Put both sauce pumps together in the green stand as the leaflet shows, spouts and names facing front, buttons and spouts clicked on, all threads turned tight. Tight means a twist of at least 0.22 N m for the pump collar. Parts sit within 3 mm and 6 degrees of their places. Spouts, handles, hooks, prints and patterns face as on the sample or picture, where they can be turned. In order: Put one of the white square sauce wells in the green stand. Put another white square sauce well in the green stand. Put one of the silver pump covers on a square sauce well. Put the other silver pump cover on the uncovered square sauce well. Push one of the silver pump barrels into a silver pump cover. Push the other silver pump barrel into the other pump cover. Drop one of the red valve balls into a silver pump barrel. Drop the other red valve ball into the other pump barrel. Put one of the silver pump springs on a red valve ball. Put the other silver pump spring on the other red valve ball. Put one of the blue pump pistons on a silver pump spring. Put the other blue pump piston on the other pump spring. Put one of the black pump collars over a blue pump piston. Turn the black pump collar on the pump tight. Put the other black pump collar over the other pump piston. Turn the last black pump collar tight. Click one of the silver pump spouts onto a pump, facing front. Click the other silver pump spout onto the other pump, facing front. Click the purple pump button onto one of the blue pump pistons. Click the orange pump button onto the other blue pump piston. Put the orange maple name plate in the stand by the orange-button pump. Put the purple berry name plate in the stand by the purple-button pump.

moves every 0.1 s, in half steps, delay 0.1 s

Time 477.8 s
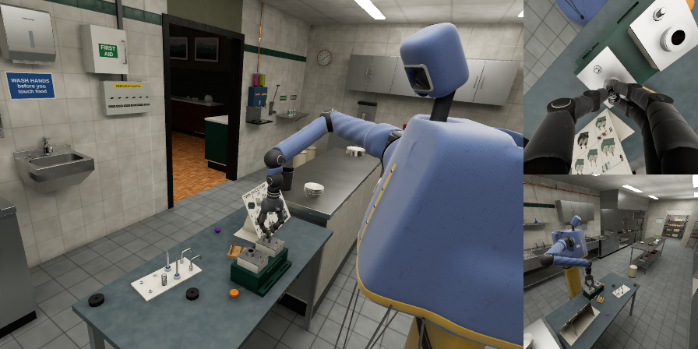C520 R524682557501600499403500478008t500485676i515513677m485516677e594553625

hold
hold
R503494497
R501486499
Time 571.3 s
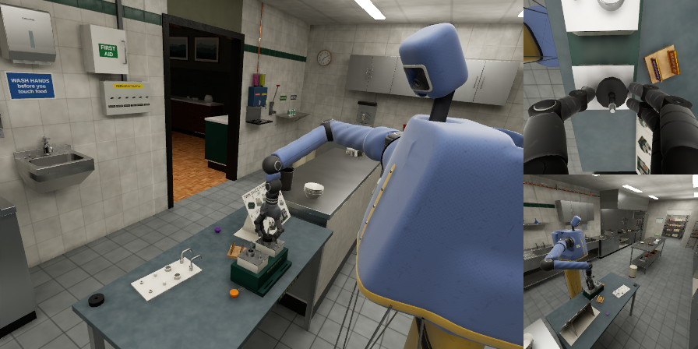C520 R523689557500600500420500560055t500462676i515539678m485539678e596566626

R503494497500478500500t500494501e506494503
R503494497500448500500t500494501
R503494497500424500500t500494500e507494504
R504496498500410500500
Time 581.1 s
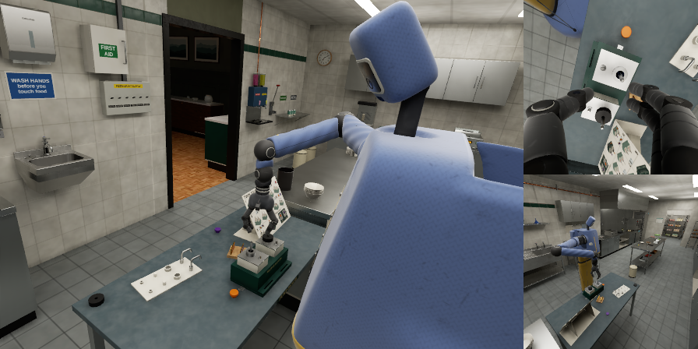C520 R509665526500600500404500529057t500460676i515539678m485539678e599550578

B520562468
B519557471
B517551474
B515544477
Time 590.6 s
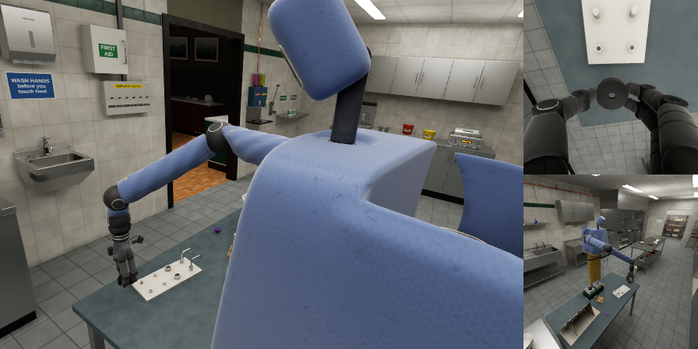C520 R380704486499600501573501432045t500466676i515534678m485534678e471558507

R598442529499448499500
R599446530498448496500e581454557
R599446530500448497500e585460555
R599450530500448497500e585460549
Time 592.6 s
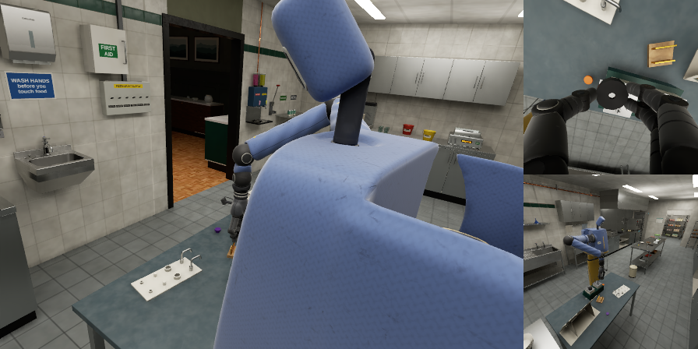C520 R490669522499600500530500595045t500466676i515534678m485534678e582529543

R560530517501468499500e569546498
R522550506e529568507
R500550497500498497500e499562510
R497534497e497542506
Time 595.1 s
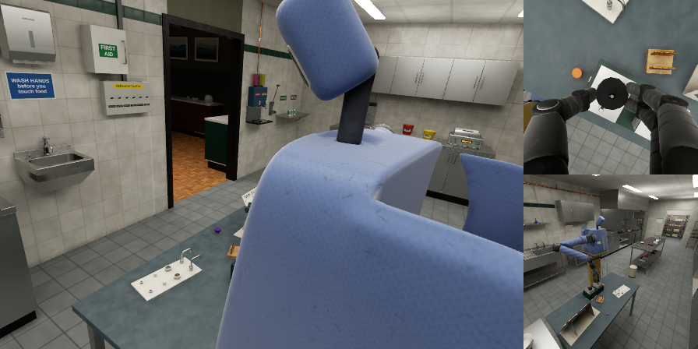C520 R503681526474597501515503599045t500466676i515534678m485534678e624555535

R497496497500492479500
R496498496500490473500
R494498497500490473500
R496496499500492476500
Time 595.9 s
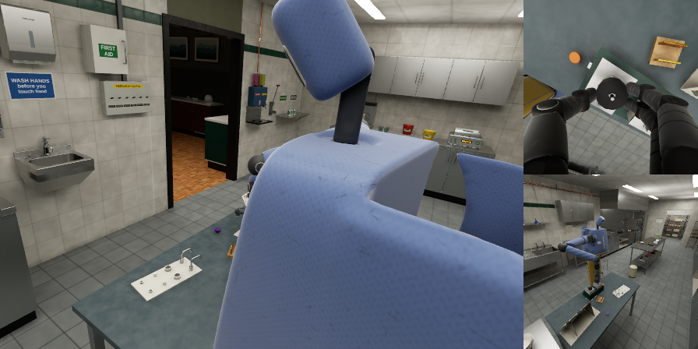C520 R502681526499600499506501600045t500466676i515534678m485534678e601551543

R501498496501500499500
R498498496
hold
R498498496
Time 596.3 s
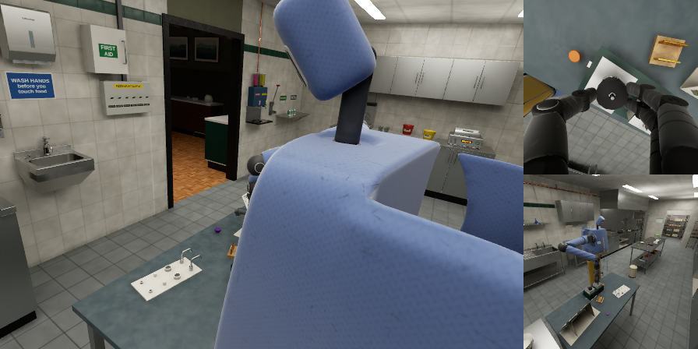C520 R503681526500600500506500600045t500466676i515534678m485534678e599551543

R501508496
R500518494
R500524494
R500522494
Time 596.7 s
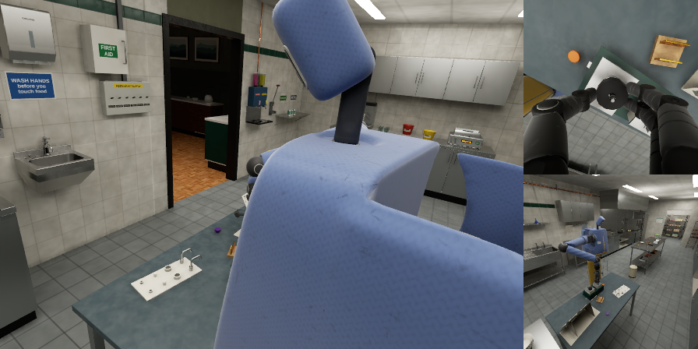C520 R502683526500600500506500600045t500466676i515534678m485534678e598552543

R500518494
R500514494
hold
hold
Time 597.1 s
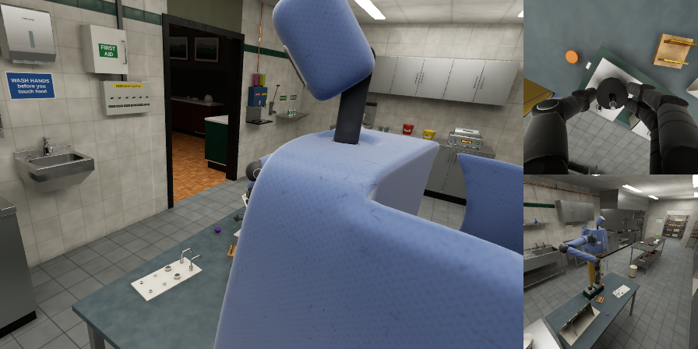C520 R502688526500600500506500600045t500466676i515534678m485534678e597554544

R500498497
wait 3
R501498496
hold
hold
R501498496500534500500e500496500
R500498497500568500500
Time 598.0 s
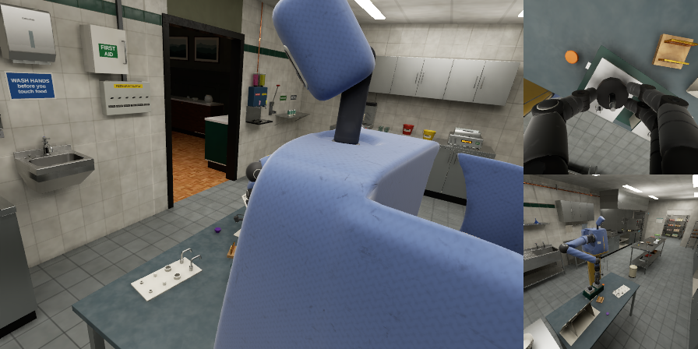C520 R502688526500600500506500600045t500466676i515534678m485534678e597554544

R498498496500588500500
R497498497500596500500
R497498497500600500500t500523492i500480494m500480494e504510498
R497498497500600500500
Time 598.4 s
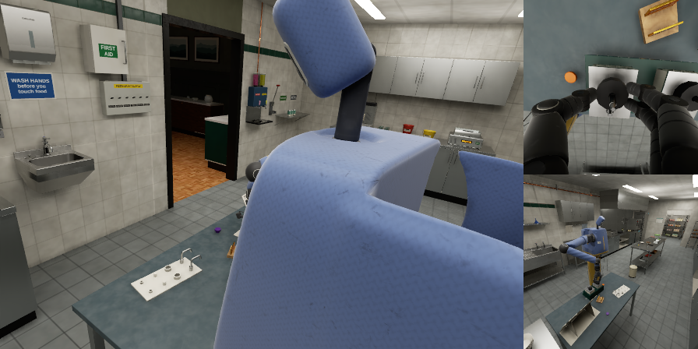C520 R502688526500600500560500580045t500466676i515534678m485534678e597555544

R499498499500598500500
R497498500499600501500e507510498
R497498500500600500500
R499498499500600500500
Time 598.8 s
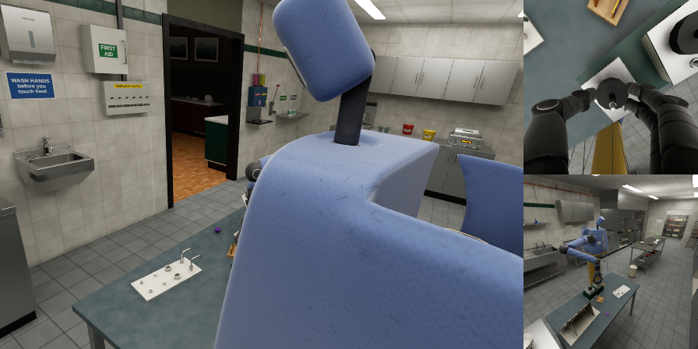C520 R502688526500600500598500520045t500466676i515533678m485534678e598557544

R499498499500600500500
R500498500500600500500e508508500
R500498500500598500500
R500498500500598500500
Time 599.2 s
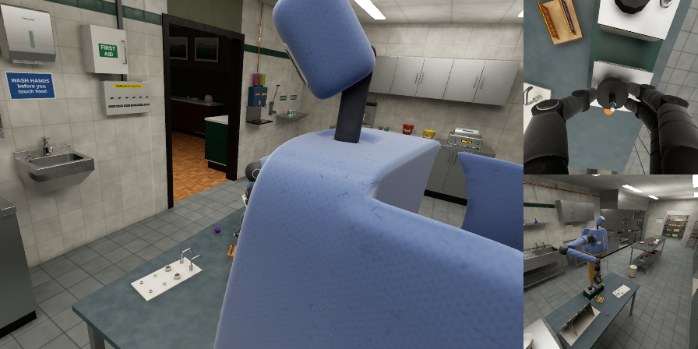C520 R502689526500600499586500449045t500466676i515533678m485534678e598559543

R500498500500600500500e508506500
R501498499500602500500
R501498499501600499500
R501498499501598499500e506508500
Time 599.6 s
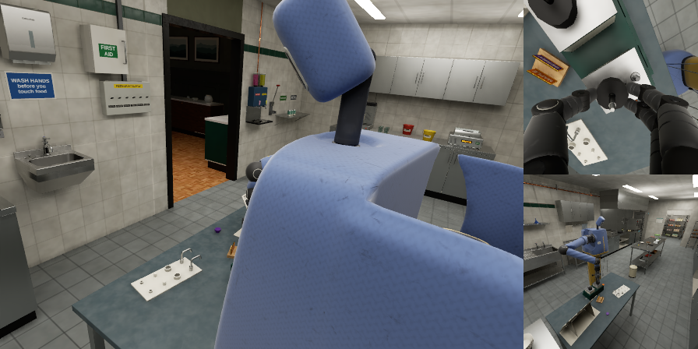C520 R502689527499600499530500405045t500466676i515533678m485534678e600560543

R501498499500600500500
R501498499500600500500
R504498498500600500500e510506498
R503498497500598500500
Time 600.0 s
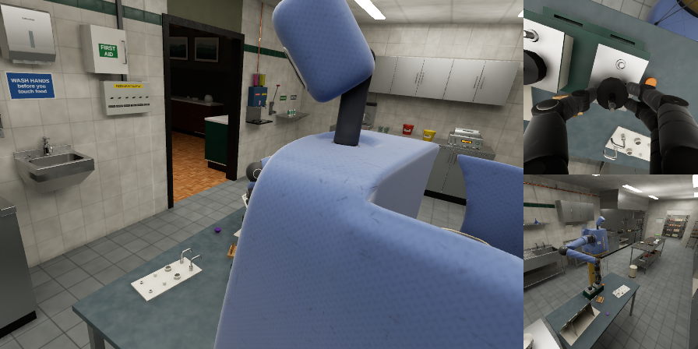C520 R502689527500600500460499409045t500466676i515534678m485534678e601562543

R503498497500598500500
R503498497500600500500e503510497
R503498497500600500500
R501498496500600500500
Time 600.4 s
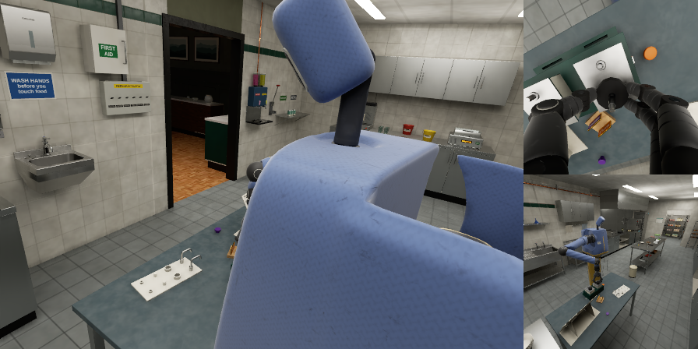C520 R503689527500600500409499458045t500466676i515534678m485534678e602563543

R503498494500600500500e504508498
R503498494500600500500
R501498493500598500500
R501498493500600500500e499506499
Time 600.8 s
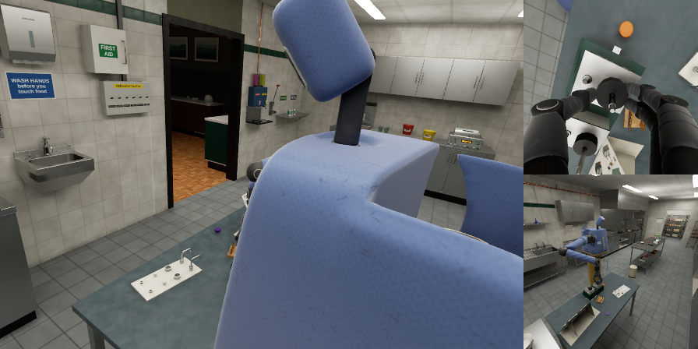C520 R503689526499600500404499529045t500466676i515534678m485534678e602564542

R500498494500598500500
R500498494500592500500
R500498494500576500500
R500498494500544500500
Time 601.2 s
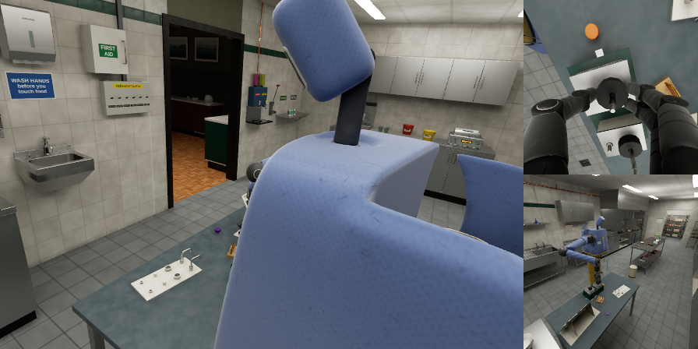C520 R503689526500600500446500584045t500466676i515533678m485534678e602566542

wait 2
Rt500521494i500482495m500482495
Rt500510498i500492498m500492498
Rt500499500i500501500m500501500
Rt500498500i500501500m500501500
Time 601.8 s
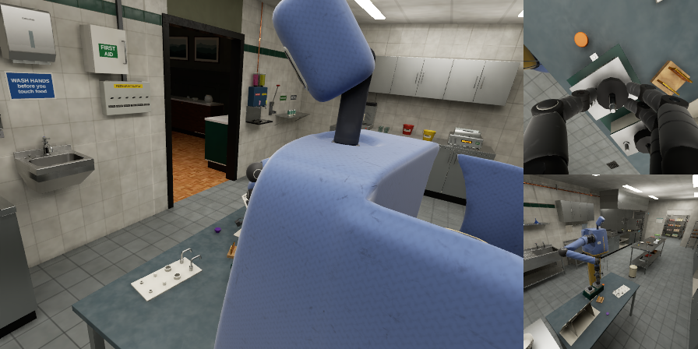C520 R503689526500600500463500593047t500466676i515535678m485536678e602567542

Rt500497500i500502500m500502500
Rt500496500i500503500m500503500
Rt500497500
Ri500502500m500502500
Rt500499500i500501500m500501500
R500494497t500499500
Rt500499500
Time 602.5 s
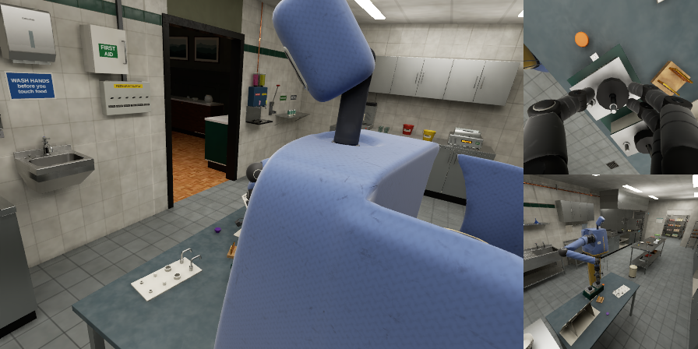C520 R503689526500600500463500593055t500461676i515539678m485539678e602567542

R501492499500476500500t500499500e500490500
R500492500500442500500
R499494499500418500500
R500496497500408500500
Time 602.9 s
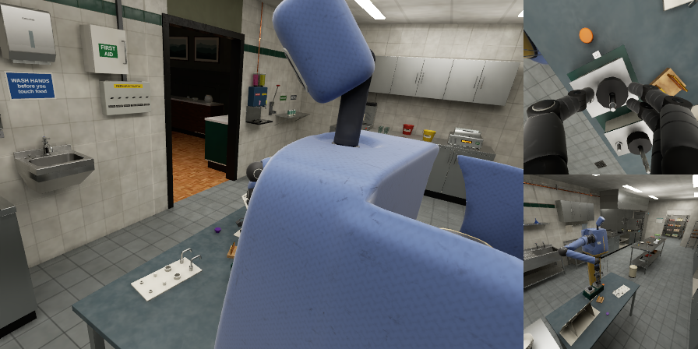C520 R503688526500600500446500584056t500460676i515539678m485539678e602565542

R501498499500406500500e500492500
R501498499500404500500
R500496500500404500500
R501498499500404500500
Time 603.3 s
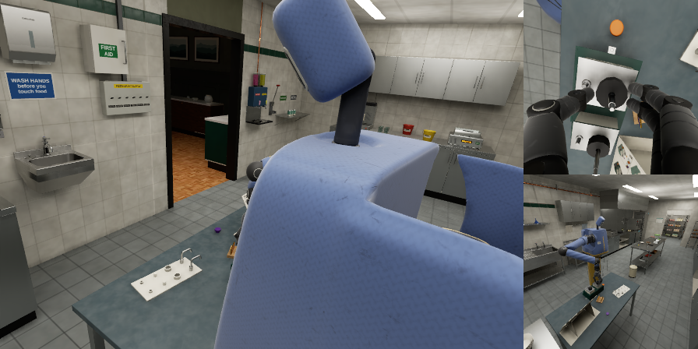C520 R503688526500600500405500531056t500460676i515539678m485539678e602564543

R499496499500404500500e500496500
R499496499500402500500
R499496499501404501500e494490500
R500500497501404501500
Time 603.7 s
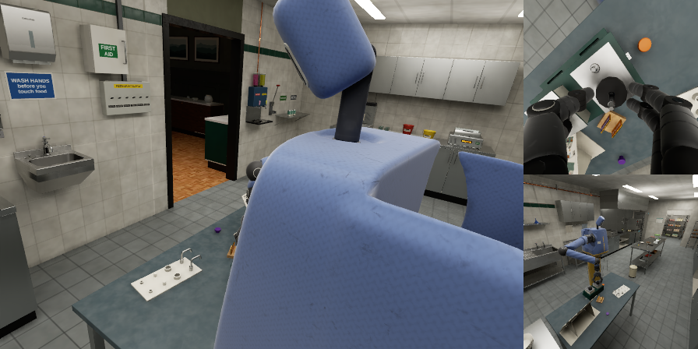C520 R502688527500600499407500462056t500460676i515539678m485539678e601563543

R500496497500402500500
R500496497500400500500
R499498499500400500500e496490502
R498498496500400500500
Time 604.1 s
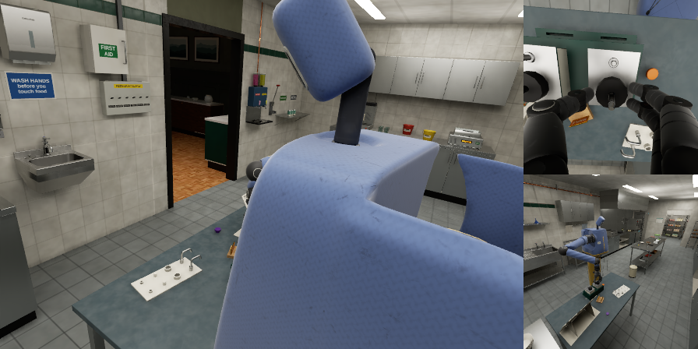C520 R502688527500600499455499411056t500460676i515539678m485539678e601562543

R496494496501400501500
R498496496501400501500
R500496497500400500500e494490500
R498498496501400499500
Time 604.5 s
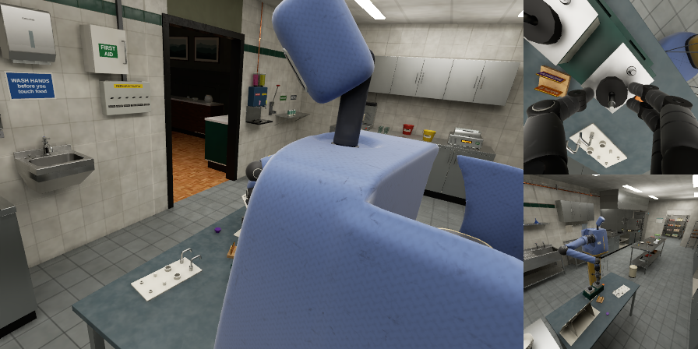C520 R502688527500600500526500403056t500460676i515539678m485539678e600560543

R496496496501400501500
R500498494500398500500
R501496496500400500500e500492500
R501496496500400500500
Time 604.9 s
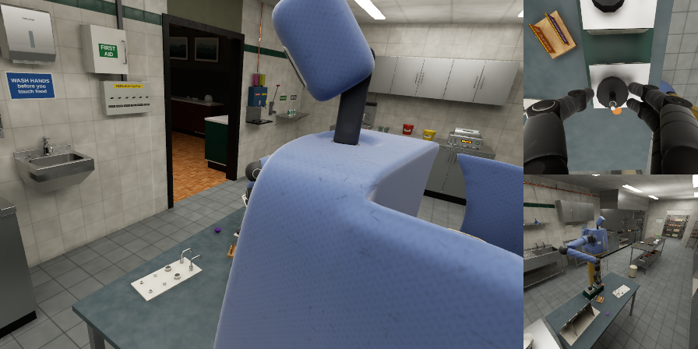C520 R502688527500600500584500446056t500460676i515539678m485539678e599559543

R501496496500400500500
R501498496500398500500e500494500
R500498494500398500500
R500496494501400501500
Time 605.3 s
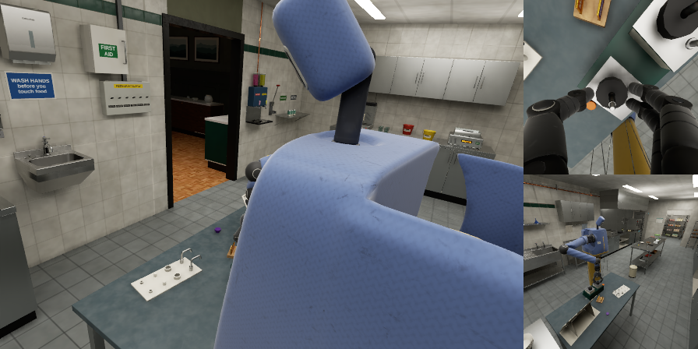C520 R502688526500600500599500516056t500460676i515539678m485539678e598557544

R503496494500400500500e506492500
R503496497500400500500
R500496497500400500500e500492500
R501500496500402500500
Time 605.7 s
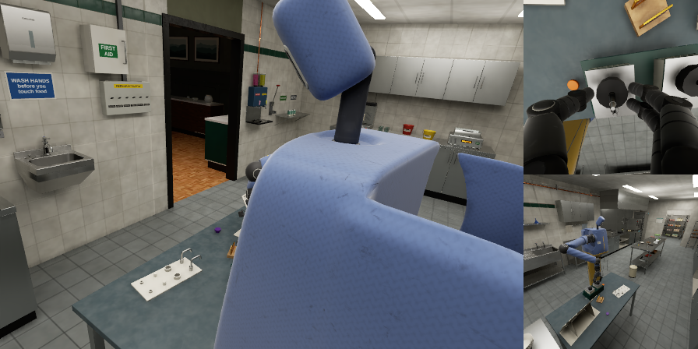C520 R502688526500600500562500578056t500460676i515539678m485539678e597555544

R501498496500408500500e503492500
R503498497500432500500
R500496497500468500500
hold
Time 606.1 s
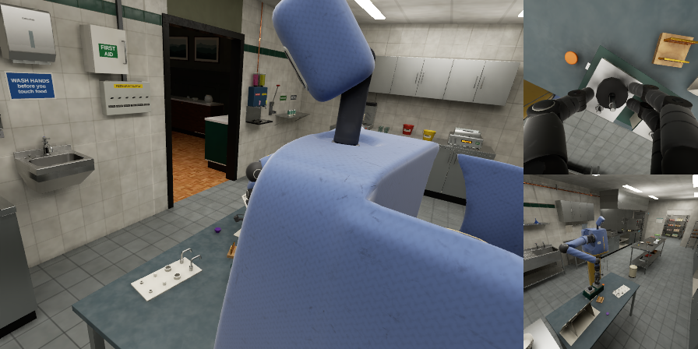C520 R502688526500600500504500600056t500460676i515539678m485539678e597553544

R500496497
hold
Rt500504500i500496500m500496500
hold
Rt500504500i500496500m500495500
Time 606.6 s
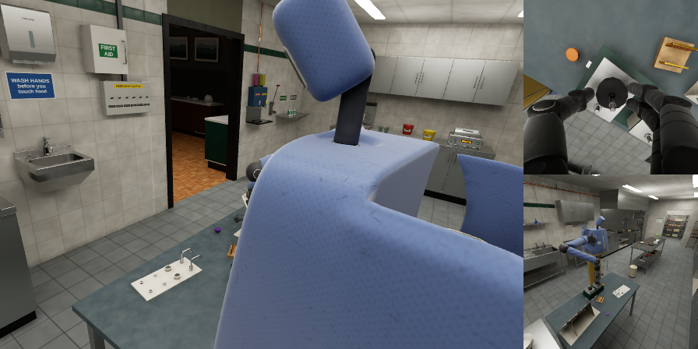C520 R502688526500600500501500600053t500462676i515537678m485538678e597553544

Rt500504500i500496500m500496500
Rt500499500i500501500m500501500
Rt500506499i500496499m500496499
Rt500513497i500491498m500490498
Rt500518495i500486497m500486497
hold
Rt500517495i500486497m500485497
hold
Rm500486497
R500498497500518500500
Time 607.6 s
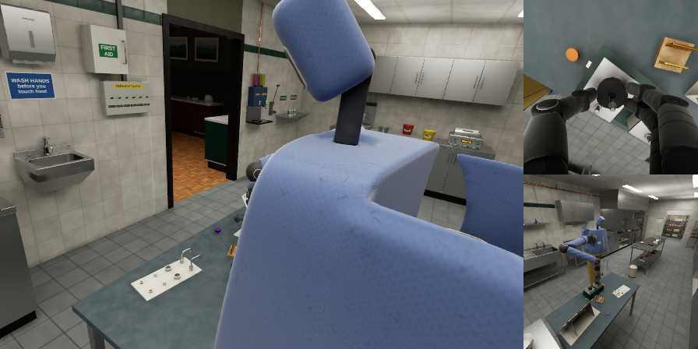C520 R502688526500600500501500600045t500466676i515534678m485534678e597553544

R500498497500550500500
R498498496501578499500
R498498496501594499500
R498498496500598500500
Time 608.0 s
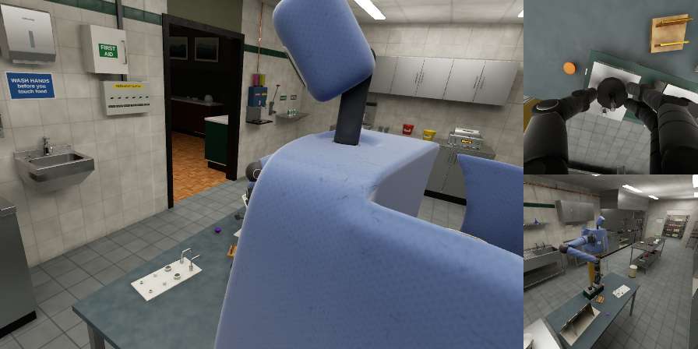C520 R502688526500600500540500592045t500467676i515534678m485534678e597555544

R500498497501602501500
R500498497501602501500
R500498497500602500500
R499498499500600500500
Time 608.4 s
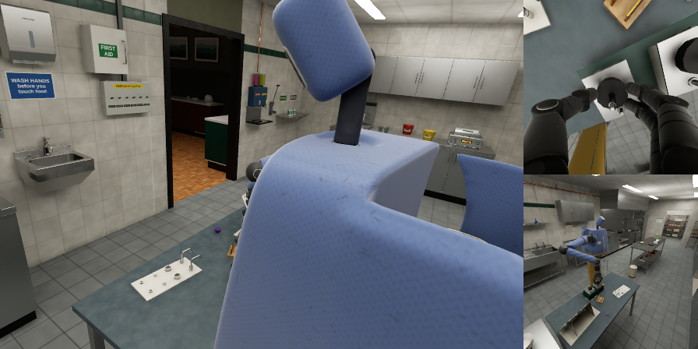C520 R502688526499600500591501541045t500467676i515533678m485534678e599558543

R499498499501600499500
R499498499501600499500
R499498499500600500500e492486503
R501498499500602500500
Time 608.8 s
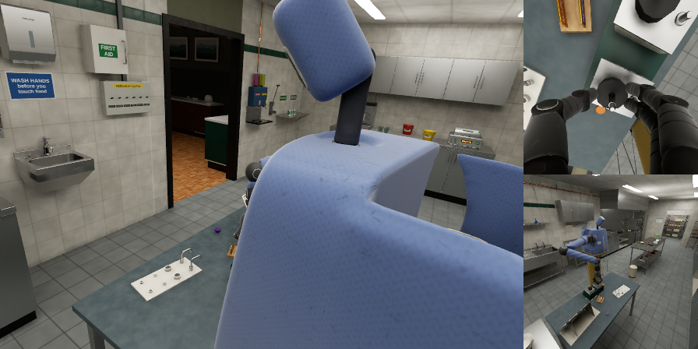C520 R502689526500600500595500470045t500467676i515533678m485534678e600561543

R501498499500602500500
R501500499499600499500e506510500
R501500499499600499500
R500498497500600500500e503506500
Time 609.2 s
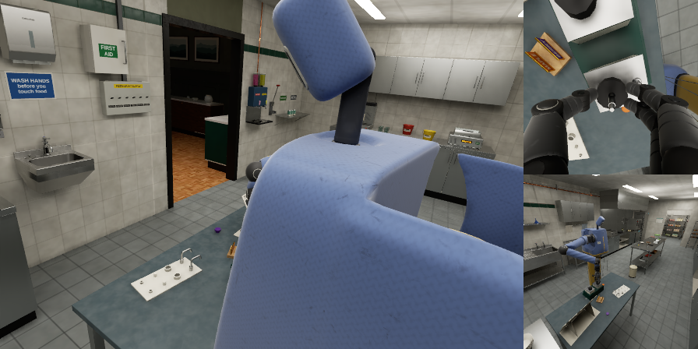C520 R502689527500600500551500414045t500467676i515533678m485534678e600560543

R500498497500602500500
R501498499500602500500
R501500499499602499500e506506500
R501500496500600500500
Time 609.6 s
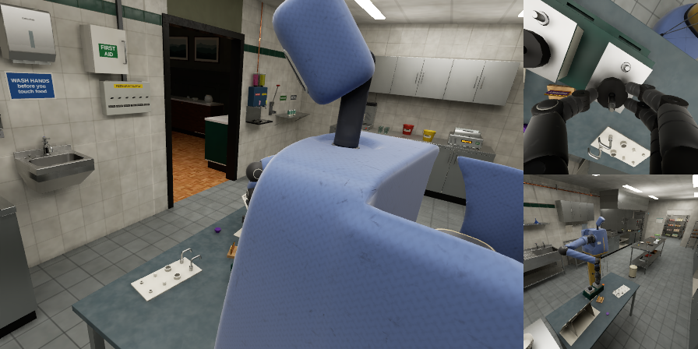C520 R502689527500600500479500402045t500467676i515533678m485534678e600561543

R501498496500600500500
R501498496500598500500
R501500496500596500500e507508498
R501500496500596500500
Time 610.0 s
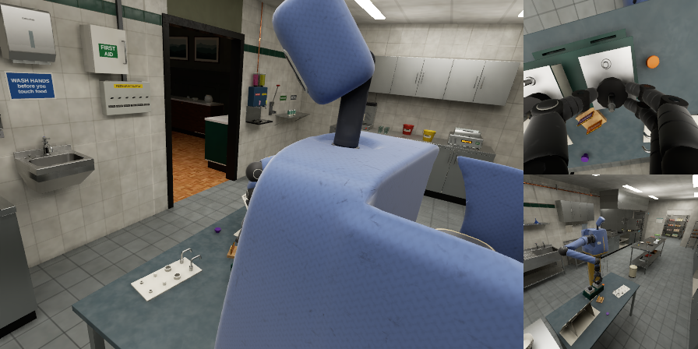C520 R502689527500600500420500440045t500467676i515533678m485534678e601563543

R501500496499598501500e506506497
R501498496499598501500
R501498496500596500500
R501500496500596500500e507508498
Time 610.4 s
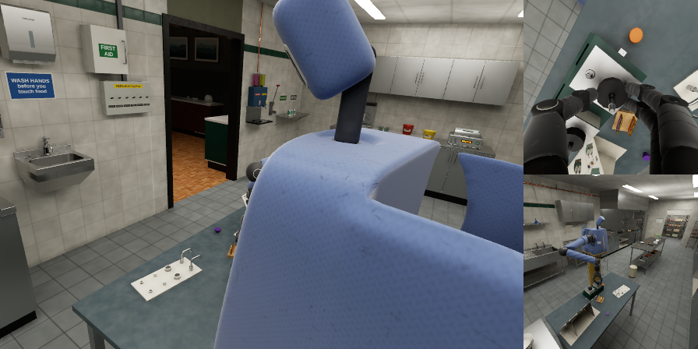C520 R503689526500600499400500507044t500467676i515533678m485534678e601564543

R501500496501596501500
R501498496501596501500
R501500496500596500500e504508498
R500500497500592500500
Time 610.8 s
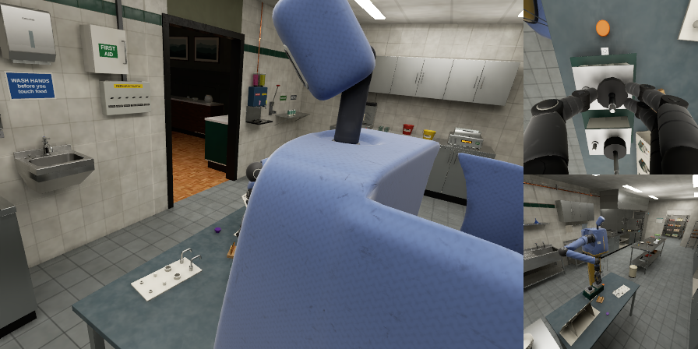C520 R502689526500600500428500570044t500467676i515533678m485534678e602566542

R500498497500574500500
R501500496500540500500
hold
hold
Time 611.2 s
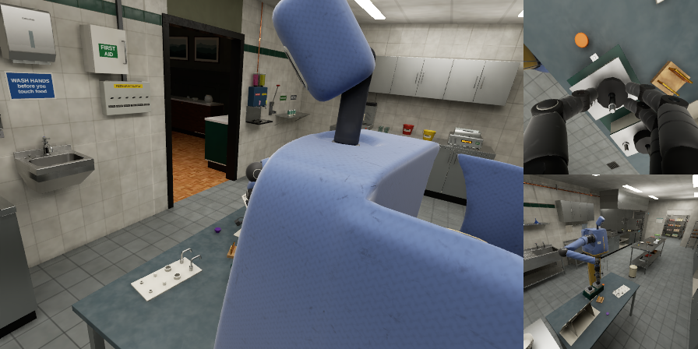C520 R502689526500600499464501593044t500467676i515533678m485534678e602567542

R500496497500500500500
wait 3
Rt500515496
Rt500507499i500494499m500493499
Rt500499500i500501500m500501500
Rt500499500i500502500m500502500
Rt500498500i500503500m500503500
Rt500497500i500503500m500503500
Rt500497500i500503500m500503500
